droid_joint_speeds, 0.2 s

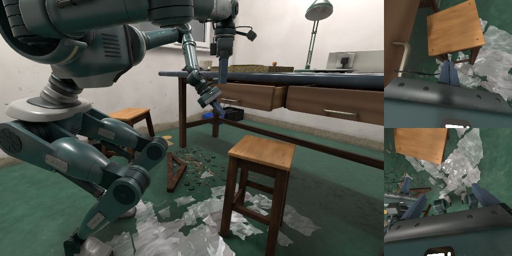R joints 94 10 -81 79 -88 101 -111, 480 5 739, 0 0 -100, 0 -100 0, 110. L joints -66 142 30 118 20 -37 73, 502 192 575, 64 -17 -75, -65 -65 -40, 0. Torso joints 94. Camera 439 -648 768, -9 95 -31, 100 10 1

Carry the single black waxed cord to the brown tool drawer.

[0.00, 0.00, 0.00, 0.00, 0.00, 0.00, 0.00, 0.00, 0.00, 0.00, 0.00, 0.00, 0.00, 0.00, 0.00, 1.00, 0.000]
